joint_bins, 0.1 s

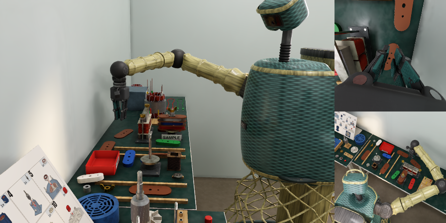R joints 111 49 73 102 103 86 -15, 749 -249 121, 0 -1 -100, 91 -41 0, 17. Torso joints 469. Base. Camera 676 1158 534, -11 -96 -27, -99 11 2

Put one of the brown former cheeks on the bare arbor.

125 129 125 128 125 123 130 129 128 128 128 128
